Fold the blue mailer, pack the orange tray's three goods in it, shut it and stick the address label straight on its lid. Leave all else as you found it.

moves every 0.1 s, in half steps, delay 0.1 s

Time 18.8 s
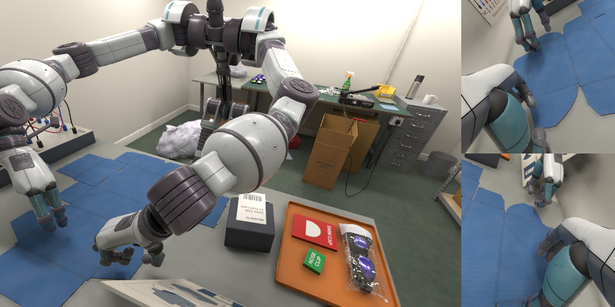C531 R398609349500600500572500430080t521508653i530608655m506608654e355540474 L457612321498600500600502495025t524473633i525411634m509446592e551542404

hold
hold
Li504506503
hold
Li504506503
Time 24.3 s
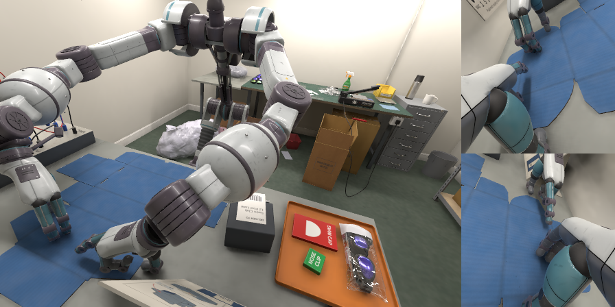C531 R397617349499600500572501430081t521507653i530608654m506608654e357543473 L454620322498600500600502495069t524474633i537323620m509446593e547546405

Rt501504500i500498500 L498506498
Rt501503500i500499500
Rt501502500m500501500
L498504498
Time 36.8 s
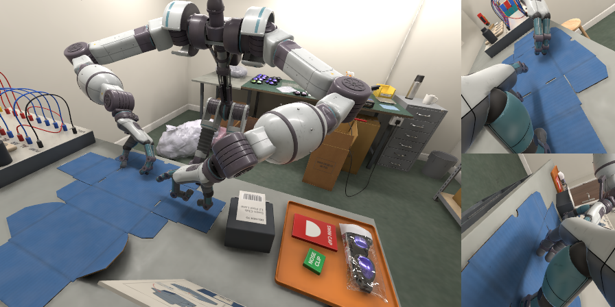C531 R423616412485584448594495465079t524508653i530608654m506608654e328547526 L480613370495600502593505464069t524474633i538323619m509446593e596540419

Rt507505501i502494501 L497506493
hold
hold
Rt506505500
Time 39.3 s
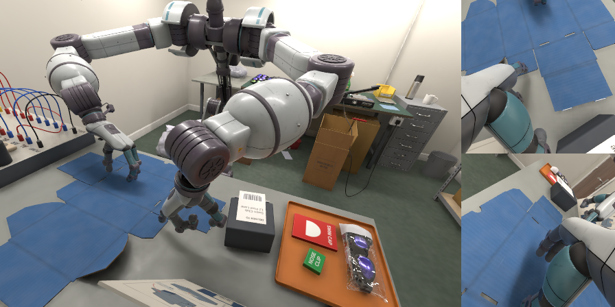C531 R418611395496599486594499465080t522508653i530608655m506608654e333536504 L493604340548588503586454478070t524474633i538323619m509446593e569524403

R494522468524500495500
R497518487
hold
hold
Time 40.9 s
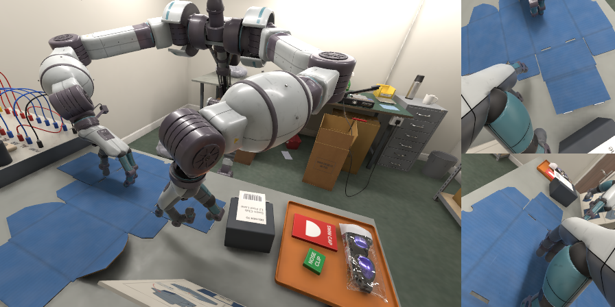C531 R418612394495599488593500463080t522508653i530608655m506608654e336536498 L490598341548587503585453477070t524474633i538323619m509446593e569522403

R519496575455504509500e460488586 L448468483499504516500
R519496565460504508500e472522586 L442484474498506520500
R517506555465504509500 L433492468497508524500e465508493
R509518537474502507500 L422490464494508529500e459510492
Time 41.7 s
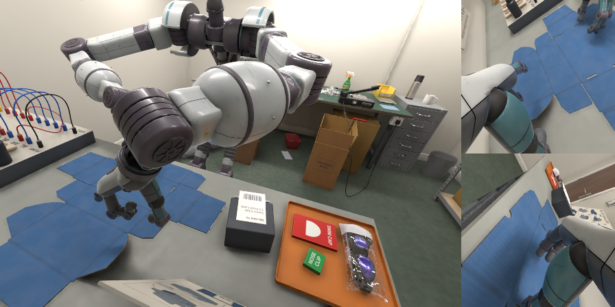C531 R422614412484585449592493461080t522507653i530608655m506608654e327543525 L458589329514599495594485468070t524474633i538323619m509446593e552524400

L424490464494508529500
L455496481496504518500
hold
hold
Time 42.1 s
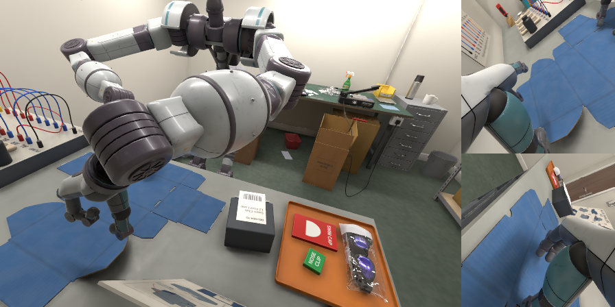C531 R422614412484585449592494461080t522507653i530608655m506608654e327543525 L444588323497600493593500464070t524474633i538323619m509446593e540528400

hold
hold
hold
L498498500
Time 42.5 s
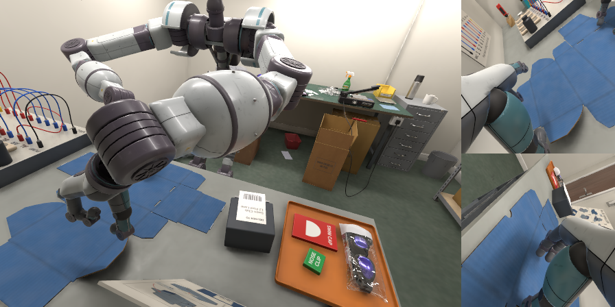C531 R422614412484585449592494461080t522507653i530608655m506608654e327543525 L445588323497600492593500464070t524474633i538323619m509446593e540528400

L498498500
hold
hold
Lt499500500i500501501
Lt498503506i498508510m499500508
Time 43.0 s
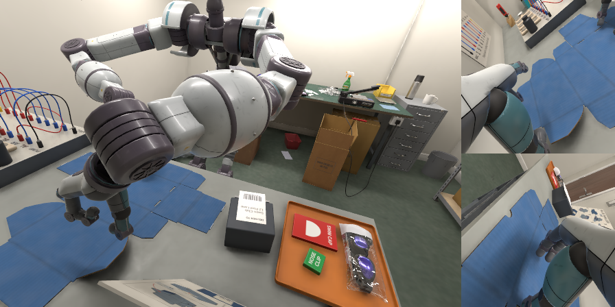C531 R422614412484585449592494461080t522507653i530608655m506608654e327543525 L445588323497600492593500464069t524474633i538323619m509446593e540528400

Lt499514516i495524522m498490532
Lt499531519i493535528m497458555
Lt499535511i494534522m498430550
Lt499523503m499436528
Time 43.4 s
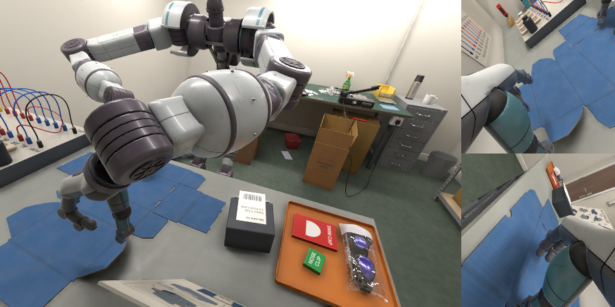C531 R422614412484585449592494461080t522507653i530608655m506608654e327543525 L445588323497600492593500464099t522502653i531356647m505409648e540528400

Lt500510499i499514506
Lt500505499m500486500
hold
hold
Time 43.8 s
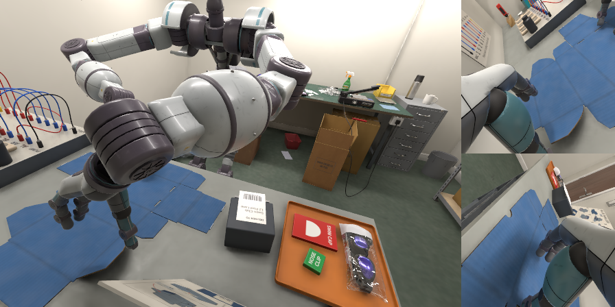C531 R422614412484585449592494461080t522507653i530608655m506608654e327543525 L445588323497600492593500464119t522513652i530372654m506371655e540528400

hold
hold
R500512500 L485524503505502497500t500492501i500502500m500503499
R500524500 L472548509511502496500t500489501i500505500m500506499
R498528500 L467562512511500496500t500487501i500507500m500509500
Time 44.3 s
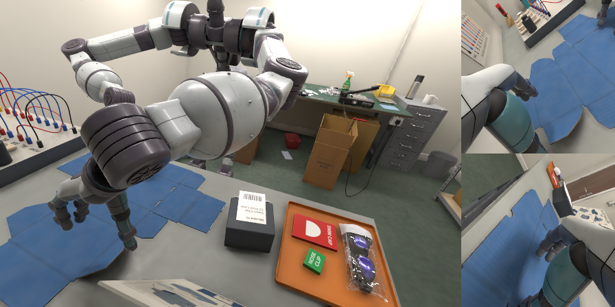C531 R422616412484584449592494461080t522507653i530608655m506608654e327543524 L443591324498600494593500463115t522510653i530376655m506372654e538529400

R496522497 L476556505509498496500t500493500i500505498m500510500
R496522497 L491554502t500494500i500503498m500511500
L498550498i500499499m500505500e478514506
Rt503499501i503501501 L501534496i500502500m500504500e494506501
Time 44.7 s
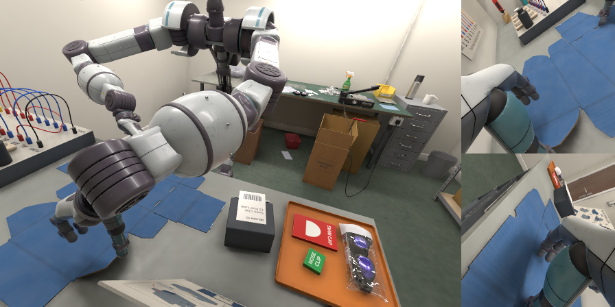C531 R423617412484584449592493460079t519508653i528608654m506608654e328545525 L439602326500600500593500464094t522499653i530384655m506384654e526534402

L499512496i500504500
Rt504499501 Li500504500
R495522495i504502500
Rt505499500
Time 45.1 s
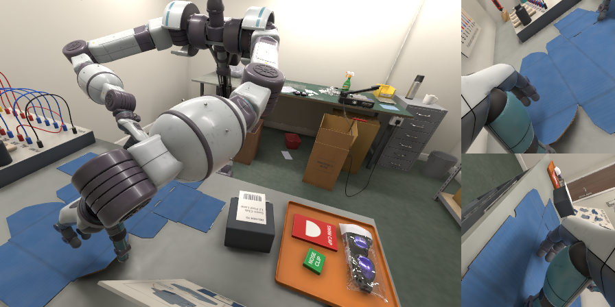C531 R423617412484584449592493460079t519508653i528607655m506608654e328545525 L439605326500600500593500464090t522497653i530387655m506386654e525535402

hold
Rt505498500i504502500 L499504494
L499504494
Rt506498500i504502500
Rt506498501
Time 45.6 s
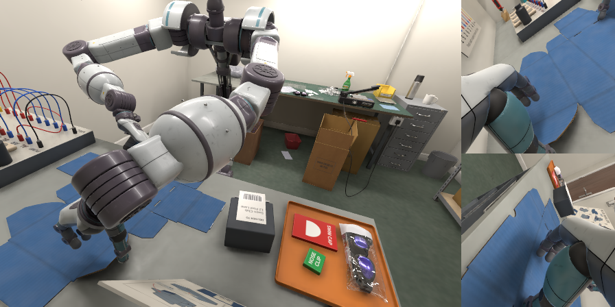C531 R423617412484584448591493460079t520508653i529608654m506608654e328545525 L440605325500600500593500464090t522497653i530387655m506386654e524535402

Ri504502501
Ri504502501
L499508496
Rt506498500 L501516494
L501522494
L503524495
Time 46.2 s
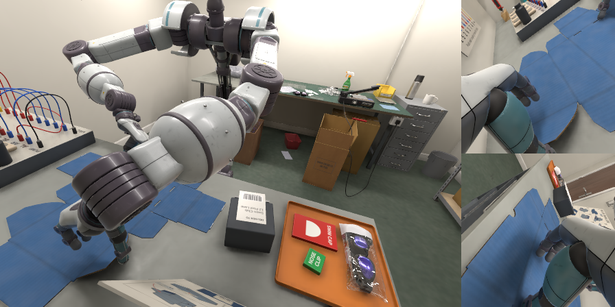C531 R423617412484584448591493460079t521508654i530608655m506608654e328545525 L440606325500600500593500464090t522497653i530387655m506386654e523535402

Ri504503500 L501518496
Rt506498500 L501510496
hold
Rt507498500i504503500 L498504498
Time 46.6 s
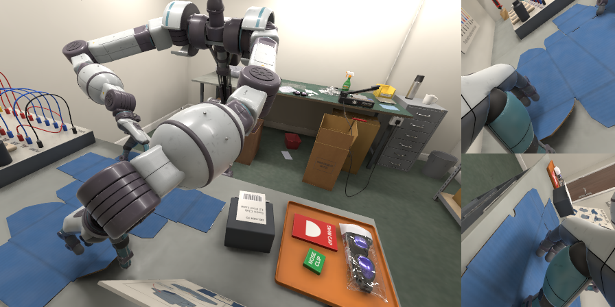C531 R423617412484584448592493460079t521508653i530608655m506608654e328545525 L440609325500600500593500464090t522497653i530387655m506386654e522537403

hold
Rt507497500
Ri504503500 Lt500497500i500501500m500502500
L494500499t500494500i500505500m500505500
L490500500t500494500m500505500
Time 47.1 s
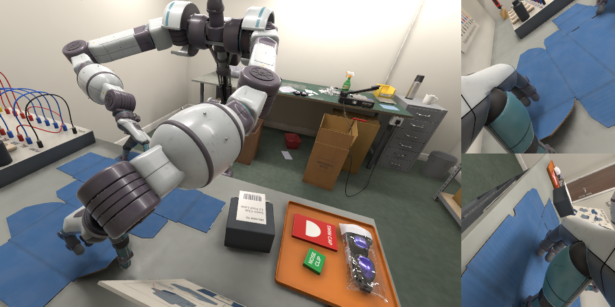C531 R423617412484584448592493460079t521508653i530608654m506608654e328545525 L440609325500600500593500464088t522496653i530387655m506387654e522537403

L487500502t500494500i500505500m500505500
L487500502t499495500i500505500m500505500
Rt507497501 L487500502t499500500i500505500m500505500
Ri503504500 L485500503i500505500m500505500
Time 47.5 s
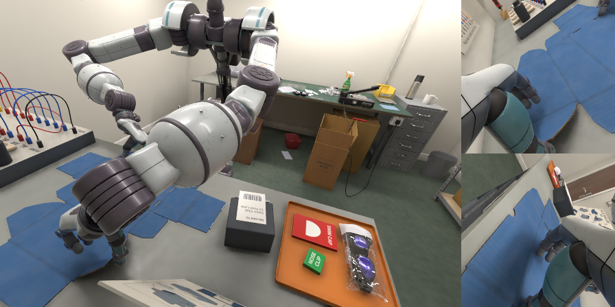C531 R423617412484584448592493460079t521508653i530608654m506608654e328545525 L438609326500600500593500464076t521490653i530394655m506394654e522537403

L489500502t500501500i500505500m500505500
L492498500i500505500m500505500
L494498499i500505500m500505500
L496498499i500505500m500505500
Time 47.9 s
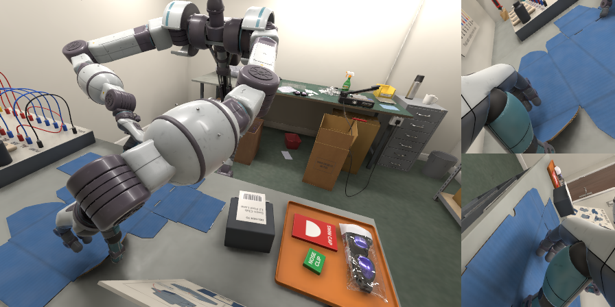C531 R423616412483584448592494460079t521508654i530608654m506608654e328545525 L436608327500600500593500464072t521492653i529400655m506400654e521537403

L496498497i500505500m500505500
Ri503504501 L496498497i500505500m500505500
L494498499i500505500m500505500
L494498499i500505500m500505500
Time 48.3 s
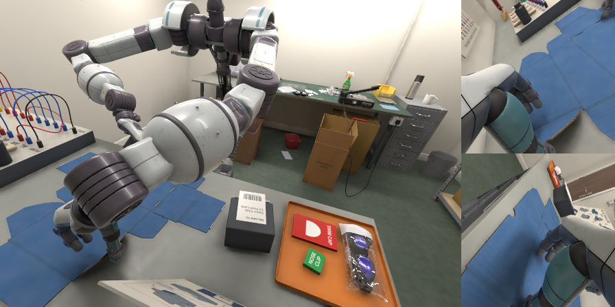C531 R423616412484584448592493460079t521508654i530608655m506608654e328545525 L435607327500600500593500464064t521492653i529407655m506407654e522536403

Rt506496500 L494498499i500505500m500505500
Ri502505500 L496498499i500505500m500505500
Li500505500m500505500
L498502498i500505500m500505500
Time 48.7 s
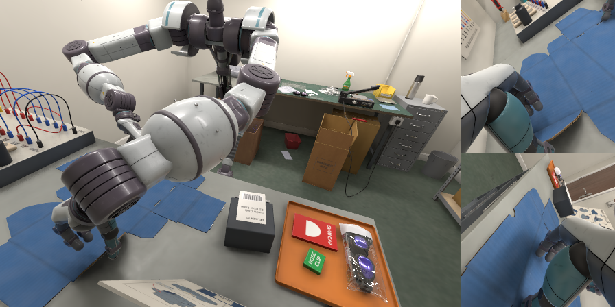C531 R423616412484584448592493461079t521508654i530607655m506608654e328545525 L435606327500600500593500464059t521492653i529413655m506412654e522536403

L496502497i500505500m500505500
Ri503506499 Li500505500m500505500
Li500505500m500505500
L498502498i500506500m500505500
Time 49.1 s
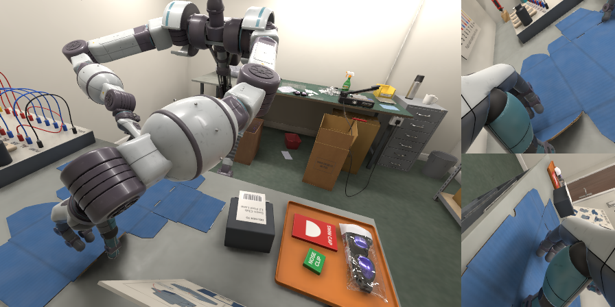C531 R423617412484584448592494461079t521508653i530608655m506608654e328545525 L435605327500600500593500464053t521492653i529419655m506419654e522536402

Rt507495500 Li500506500m500505500
L498500498i500506500m500505500
Rt507495499 Li500506500m500505500
Li500506500m500505500
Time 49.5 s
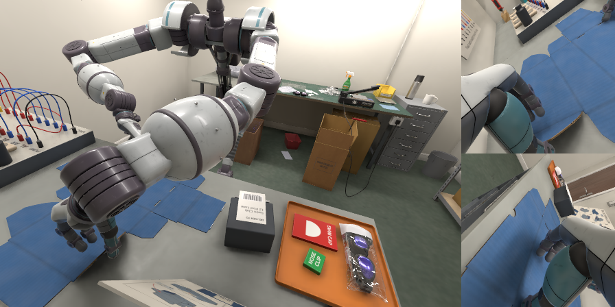C531 R423617412483584448592494461080t521508653i530608654m506608654e328545525 L435605327500600500593500464046t521492653i529426655m506425654e522535402

L496502497i500506500m500505500
Li501506500m500505500
Li501505499m500505500
Rt507496501i503505501 Lm500505500
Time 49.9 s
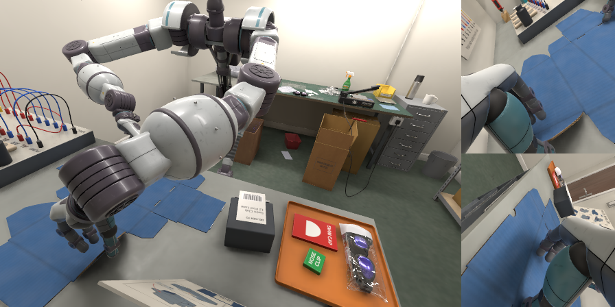C531 R423617412484584448592494461080t521508652i530608654m506608654e328545525 L434605327500600500593500464039t521492653i530434655m506432654e522535402

Lt500490500i500502499m500500499
Lt500486500i499503499m500499499
Lt500483500i499505499m500500499
Lt501487499i499505498
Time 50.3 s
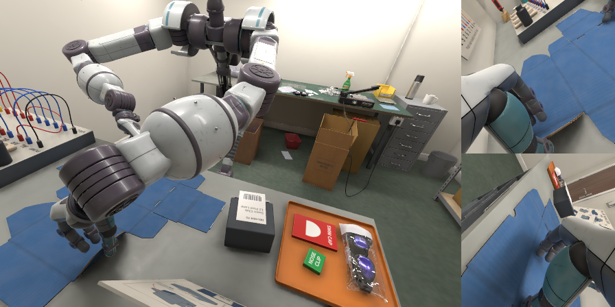C531 R423617412484584448592493461079t521508653i530608655m506608654e328545525 L434604327500600500593500464028t521483653i530437654m506433654e522535402

Lt501487499i500506499m500506500
Ri504505499 Lt500490499i500507499m500507500
Lt500492499m500506499
Rt508495500 Lt500492499m500506499
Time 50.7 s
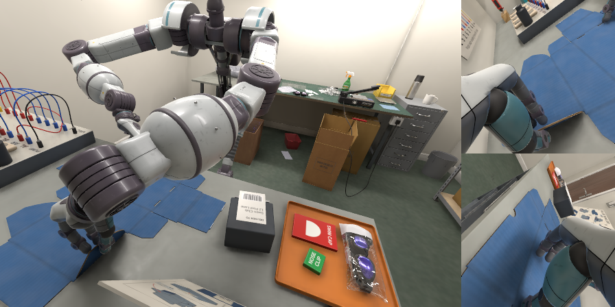C531 R423617412484584448592494461080t521508653i530608654m506608654e328545525 L434604327500600500593500464007t522470652i529445652m506440653e522535402

Lt500493499
Ri503505500 Lt500493499
R496524499 Lt500493499
hold
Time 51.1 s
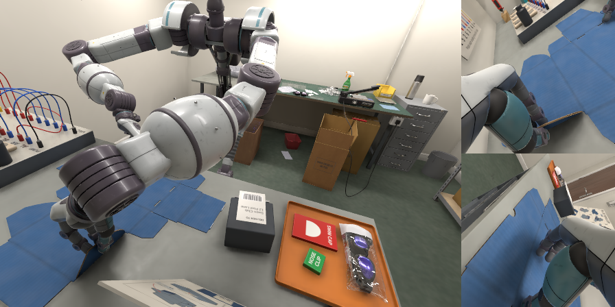C531 R423617412483584448592494461080t521508653i530608654m506608654e328545525 L434604327500600500593500464001t522467652i529446652m506443653e522535402

Li500501500
hold
Ri503505501 Li500502499
hold
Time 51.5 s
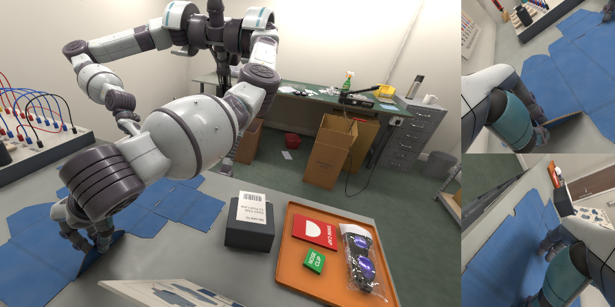C531 R423617412483584448592494461080t521508653i530608654m506608654e328545525 L434604327500600500593500464001t522466652i529445652m506443653e522535402

hold
hold
Lt500493499i500504499
L498502498t501491498i499505498m500501499
L500494502498500502500
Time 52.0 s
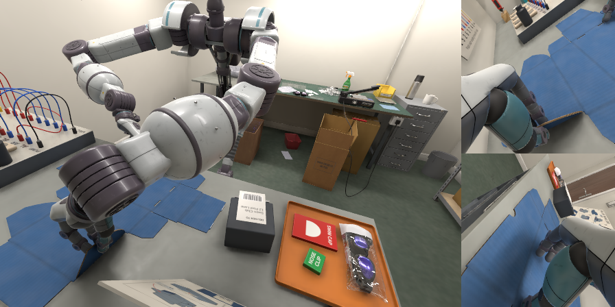C531 R423616412484584448592493461080t521508653i530608655m506608654e328545525 L434604327500600500593500464001t522466652i530446652m506443653e522535402

Ri502505499 L501484506493500503500
L506472511491500502500
L509462518489500504500e577484491
Rt507494501 L513454527487500505500e593480495
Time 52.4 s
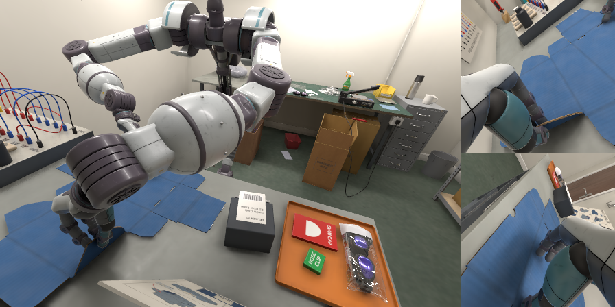C531 R423617412484584448592494461080t521508653i530608654m506608654e328545525 L435601329499600495593499464000t522465652i529446652m506443652e530535401

L515448536484500507500e602482500
L519444545484500509500e605482505
L522448551484502509500e602482509
L523452556482502509500e599482514
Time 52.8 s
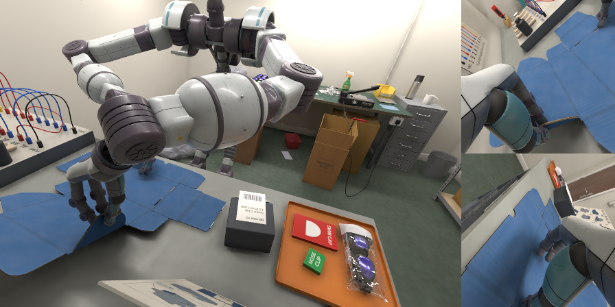C531 R423616412483584448592494461080t521508654i530608654m506608654e328545525 L438590336494598483593499465000t522465652i529446652m506443652e552531401

Rt508494499 L524460560482500509500e594484517
L526464562482500509500e589486522
Ri503505501 L527472567482500509500e587490526
L527478569480500508500e582486527
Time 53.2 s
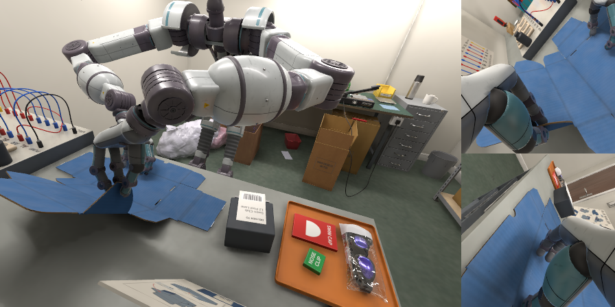C531 R423617412484584448592494461080t521508653i530608654m506608654e328545525 L443580348488594468593499464000t521465652i529447652m506443652e572527405

L528486571480500508500
L530490572480502510500
L530498572480502510500
L530508572478500508500
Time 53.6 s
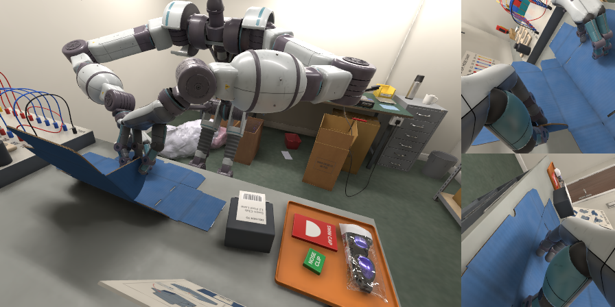C531 R423616412484584448592493461080t521508653i530608655m506608654e328545525 L450576365481585451593500464000t521465652i529447651m506443652e593526414

L530514572478500508500
L530522572478500508500e559518541
L529528569478500510500
L527536567478502510500
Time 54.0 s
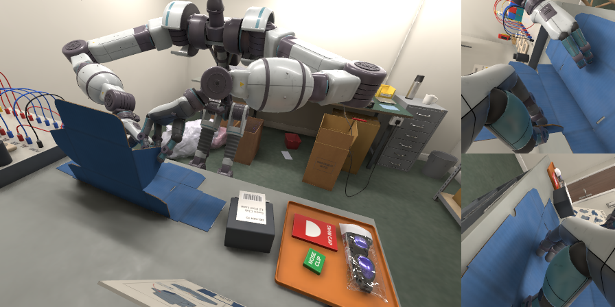C531 R423617412484584448592493461080t521508653i530608655m506608654e328545525 L456577378477575438593500464000t521465652i529447651m506442653e603528420

Ri502504499 L524540562480502508500
L515528538487500503500
hold
Rt509494500
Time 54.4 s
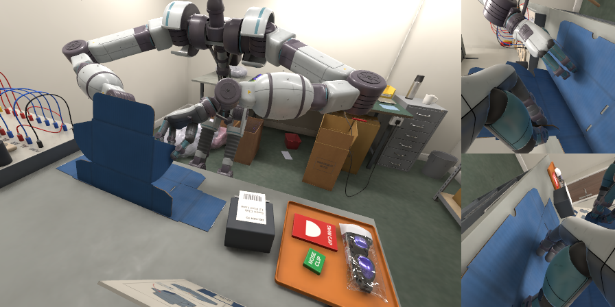C531 R423617412484584448592494461080t521508653i530609654m506608654e328545525 L461583390472564428593500464000t521465652i529447651m506442653e612536429

hold
hold
L509522516489498506500
L515540536476498509500e528550544
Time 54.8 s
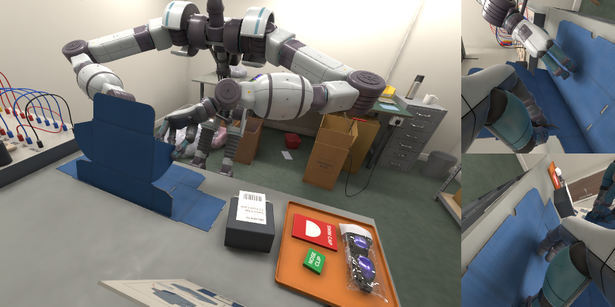C531 R423617412484584448592494461080t521508653i530609654m506608654e328545525 L461583390472564428593500464000t521465652i529447651m506442653e612536429

L519552547471498510500e530560553
Ri502503501 L518550540471498510500
L516556540476500509500
L515558538478500508500
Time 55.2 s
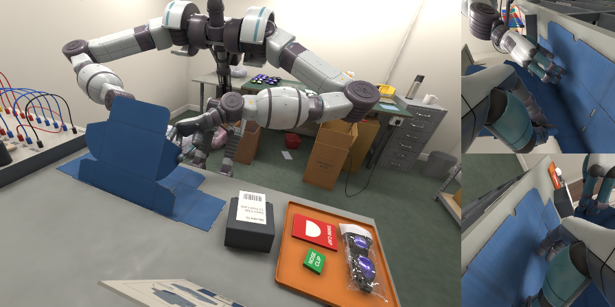C531 R423617412484584448592494461080t521508653i530609654m506608654e328545525 L465592399469545416594500465000t521465652i529447651m506442653e619551442

L514560533480500506500
Rt509494500 L511558527484500507500
Ri502503500 L505540515491500504500
L502512502500498500500
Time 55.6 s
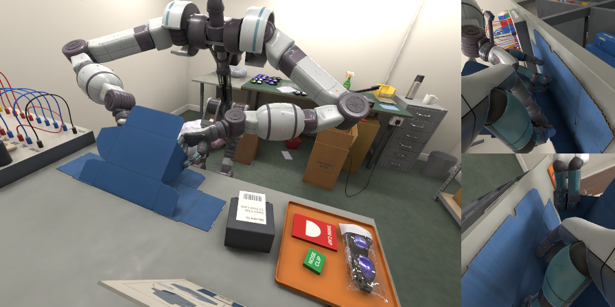C531 R423617412484584448592493462080t521508653i530608655m506608654e328545525 L467602404466533412593500465000t521465652i529447651m506442653e621561451

L495478485511498496500
L488450467520498492500e488454449
L483434454527498489500e481448441
L478432447529500490500e475452442
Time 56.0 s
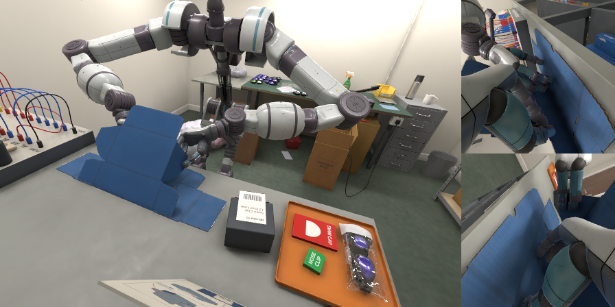C531 R423617412484584448592493461080t521508653i530608655m506608654e328545525 L466598402468538413594500465000t521465652i529447651m506442653e620558447

L476434438528500491500e468458445
L473440433530500492500e461458441
Rt509495500 L470444428529500490500e454450434
L467454422529500490500e450446435
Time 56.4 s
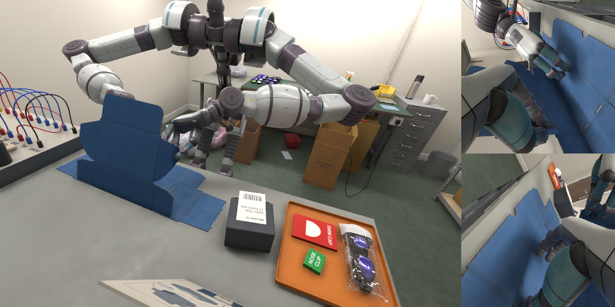C531 R423617412484584448592493461080t521507653i530608655m506608654e328545525 L462585392471557423594500465001t521465652i529448651m506441654e614548435

L465462419528498491500e445452440
L466472416526498491500t503491498i500502499m501504498
Rt508495500 L470482428520500494500
L482492460511500496500
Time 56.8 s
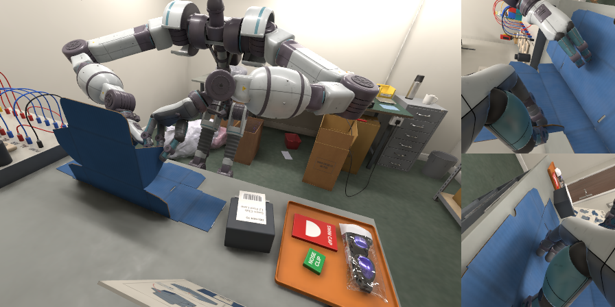C531 R423617412484584448592493461080t521508653i530608655m506608654e328545525 L455576374477575438594500465000t521466652i529448651m506442653e600537420

hold
hold
Rt508495500
L499504496
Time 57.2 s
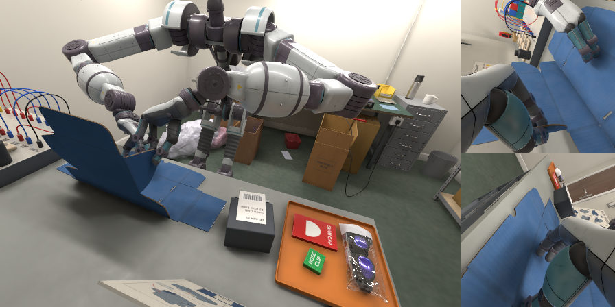C531 R423617412484584448592493461080t521508653i530608655m506608654e328545525 L454576372478577440594500465000t521466652i529448651m506443653e599537419

Ri502502499 Lt502494499i501500500m500501499
Lt500499500i500499500m500501500
Rt507495500 Lt500501500m500499500
hold
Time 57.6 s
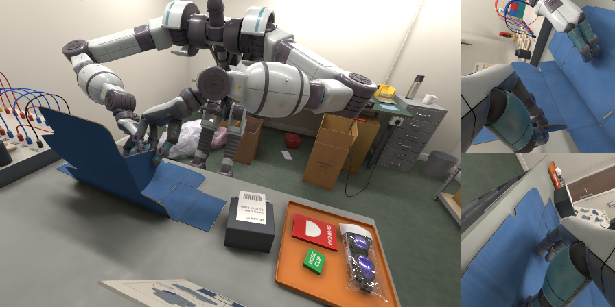C531 R423617412484584448592494461080t521507653i530609654m506608654e328545524 L454576372478577440594500465001t521468653i529449650m506442653e599537419

Ri502502501 Lt501499500i500497502m500498500
Lt501499499i500494502m500498500
Ri502501501 Lt501502499i500489503m500495500
Lt501506500i500484503m500488501
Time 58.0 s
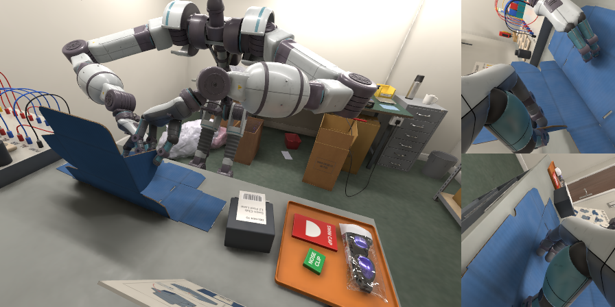C531 R423617412484584448592494461080t521507653i530609654m506608654e328545525 L454576372478577440594500465005t520469652i529447651m506440653e599537419

Lt501509501i500482503m500487500
Rt507496501 Lt501512501i501476502m500483501
Lt501510501m500485501
Ri502501501 Lt501508500i501487500m500487501
